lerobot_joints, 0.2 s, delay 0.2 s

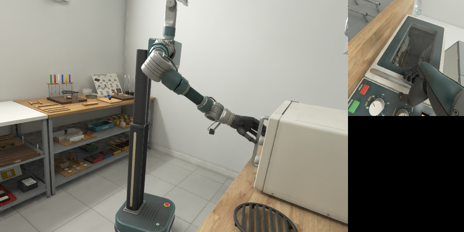R joints 57 73 -91 98 -37 -31 47, 608 -403 1069, 72 -59 -37, 64 77 0, 40, tips 15 19 124, 21 74 125, 4 75 125, -13 75 122, -27 77 109. Torso joints 894. Base. Camera 456 -1331 1368, -23 94 -26, 96 26 10
{"j1.pos": 56.6, "j2.pos": 73.0, "j3.pos": -91.5, "j4.pos": 97.7, "j5.pos": -36.6, "j6.pos": -30.5, "j7.pos": 46.9, "grip.pos": 42, "thumb_x.pos": 15.0, "thumb_y.pos": 19.3, "thumb_z.pos": 123.8, "index_x.pos": 21.1, "index_y.pos": 74.1, "index_z.pos": 125.1, "middle_x.pos": 4.1, "middle_y.pos": 74.7, "middle_z.pos": 124.9, "ring_x.pos": -12.7, "ring_y.pos": 74.8, "ring_z.pos": 121.6, "little_x.pos": -27.2, "little_y.pos": 76.7, "little_z.pos": 109.2, "t1.pos": 894.5, "forward.pos": 0.0, "left.pos": 0.0, "turn_left.pos": 0.0}

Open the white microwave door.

{"j1.pos": 56.6, "j2.pos": 73.0, "j3.pos": -91.5, "j4.pos": 97.7, "j5.pos": -36.6, "j6.pos": -30.5, "j7.pos": 46.9, "grip.pos": 29, "thumb_x.pos": 15.1, "thumb_y.pos": 24.8, "thumb_z.pos": 123.9, "index_x.pos": 21.0, "index_y.pos": 66.9, "index_z.pos": 125.1, "middle_x.pos": 4.1, "middle_y.pos": 67.4, "middle_z.pos": 124.9, "ring_x.pos": -12.7, "ring_y.pos": 65.7, "ring_z.pos": 121.6, "little_x.pos": -27.1, "little_y.pos": 67.6, "little_z.pos": 109.3, "t1.pos": 894.5, "forward.pos": 0.0, "left.pos": 0.0, "turn_left.pos": 0.0}
